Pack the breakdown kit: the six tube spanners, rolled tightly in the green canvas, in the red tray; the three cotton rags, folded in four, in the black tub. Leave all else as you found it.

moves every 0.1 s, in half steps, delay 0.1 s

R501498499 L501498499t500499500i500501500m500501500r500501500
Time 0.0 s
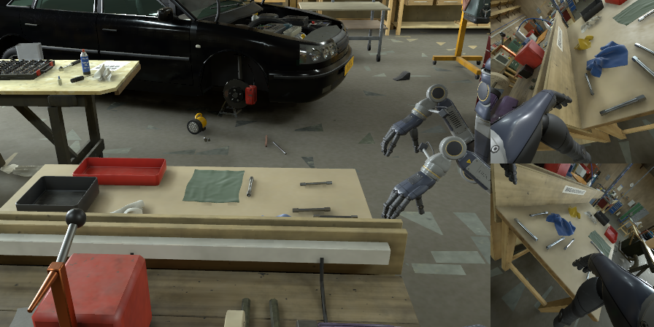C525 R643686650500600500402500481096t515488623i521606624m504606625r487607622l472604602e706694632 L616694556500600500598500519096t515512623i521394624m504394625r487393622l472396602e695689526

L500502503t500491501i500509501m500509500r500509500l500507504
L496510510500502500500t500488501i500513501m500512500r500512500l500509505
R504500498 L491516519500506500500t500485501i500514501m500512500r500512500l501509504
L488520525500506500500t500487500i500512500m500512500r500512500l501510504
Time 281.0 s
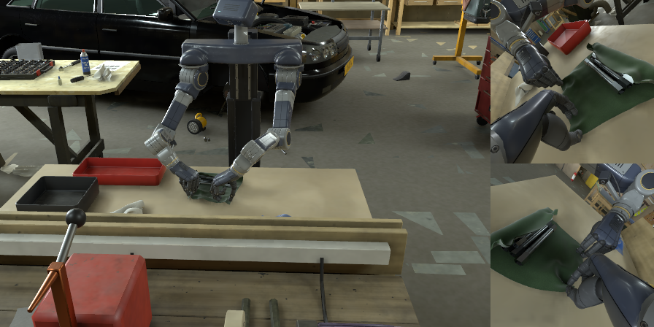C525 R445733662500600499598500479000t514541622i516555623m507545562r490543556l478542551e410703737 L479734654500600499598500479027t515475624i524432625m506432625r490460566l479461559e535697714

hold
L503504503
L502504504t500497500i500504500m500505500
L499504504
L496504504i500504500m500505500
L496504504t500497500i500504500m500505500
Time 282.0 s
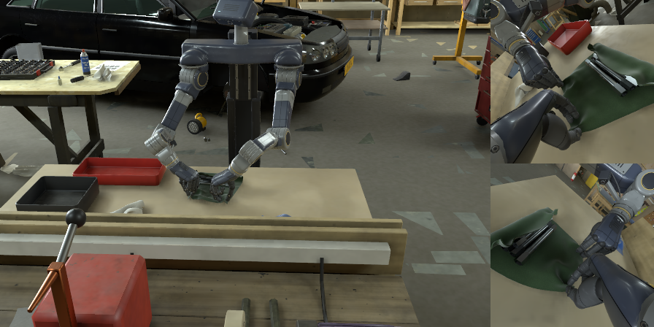C525 R445733662500600499598500479000t514541622i516555623m507545562r490543556l478542551e410703737 L477734655500600499598500479013t515471624i524441625m506443625r490460566l479461559e534697714

L495504506t500496500i500504500m500505500
L496504504t500496500i500504500m500504500
L496504504t500495500i500504500m500505500
Lt500495500i500504500m500505500
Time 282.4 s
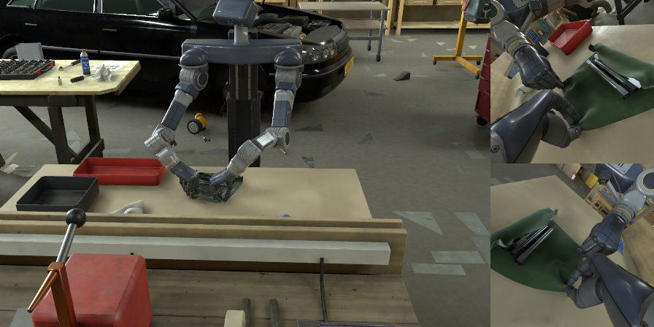C525 R445733662500600499598500479000t514541622i516555623m507545562r490543556l478542551e410703737 L475734655500600499598500479004t515467624i524446625m506448625r490460566l479461559e533697714

Lt500495500i500505500m500505500
Lt500495500i500505500
Li499505499
L503504503t501489497i498504498m499506497
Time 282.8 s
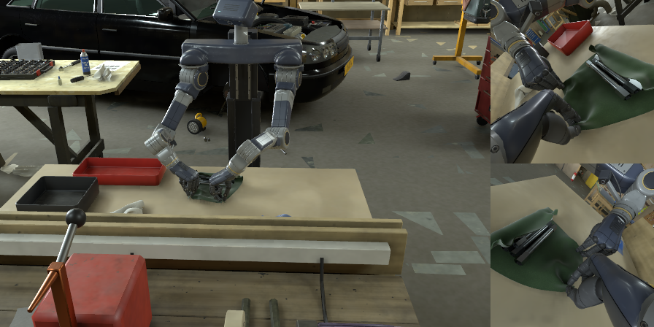C525 R445733662500600499598500479000t514541622i516555623m507545562r490543556l478542551e410703737 L475734655500600499598500479000t515466625i524451625m507450626r490460566l479461559e533697714

Lt502479493i497508497m498511495r500500497l501499498
Lt504469487i496513494m498515491
Lt504469486i496514494m499516491r500500497l501500497
Lm501514492r500500497l500500498
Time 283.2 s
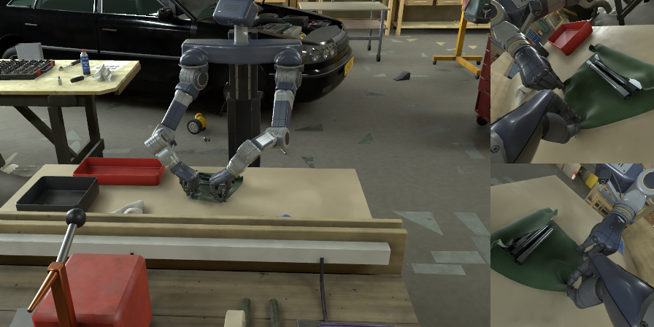C525 R445733662500600499598500479000t514541622i516555623m507545562r490543556l478542551e410703737 L475734655500600499598500479000t516463625i525452625m505453625r490460563l479460557e533697714

Lt503470486l500500498
Li497515493r500500497l500500498
Lr500500497l500499498
Ll500499498
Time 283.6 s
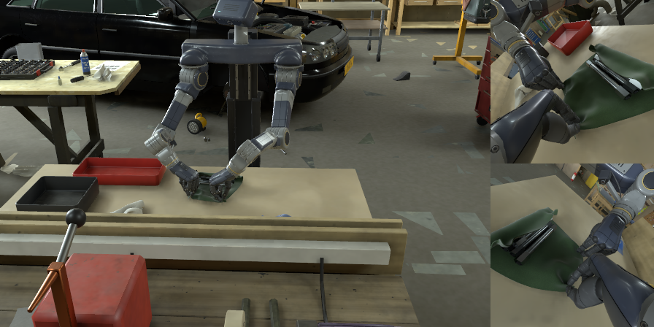C525 R445733662500600499598500479000t514541622i516555623m507545562r490543556l478542551e410703737 L475734655500600499598500479000t515463625i524452625m506453626r490460560l479460554e533697714

Li495514493r500499497l500499498
Li495513494l500499498
Ll500499498
Lr499499499
hold
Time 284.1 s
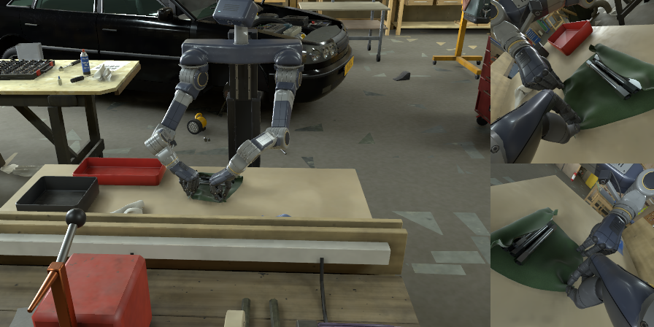C525 R445733662500600499598500479000t514541622i516555623m507545562r490543556l478542551e410703737 L475734655500600499598500479000t515463625i522452625m506453626r490459556l478458551e533697714

Li497514493r500498499
R503492503496500502500 L502496504496500502500
R505484507489500503500 L503486508490500502500
R506478511483500504500 L503476511483498504500
R508472512479500505500 L502468515479498505500
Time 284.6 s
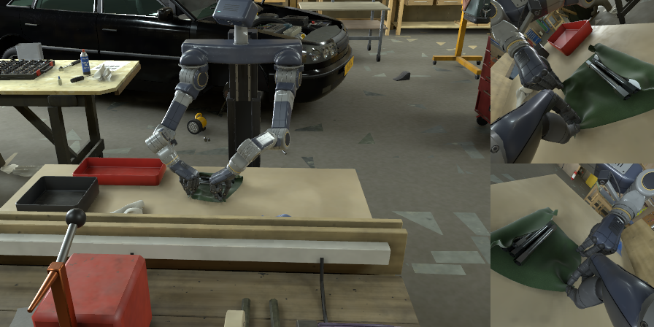C525 R445731662499600494598500479000t514541622i516555623m507545562r490543556l478542551e410705740 L475732656499600494598500479000t515463625i523452625m506453626r490457556l478458551e534700717

R506470517479500505500 L502466518479500505500
R506472520479500505500 L504468520479500505500
R508476521476500505500 L505472521476500505500
R508478524476500505500 L507476522476500505500
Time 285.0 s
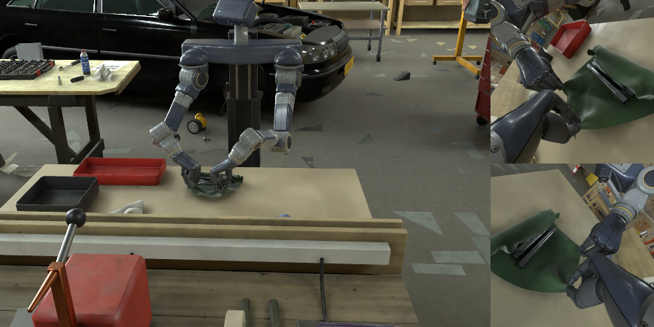C525 R447724666495597475598500479000t514541622i516555623m507545562r490543556l478542551e412709747 L476725659495597475598500480000t515463625i523452625m506453626r490457556l478458551e537707724

R508476527476500505500e507520539 L507476525476502505500
R507476528476500505500 L507476528476500505500
R507478531476500505500 L507476531476500505500
R507480531476500505500 L508478532476500505500
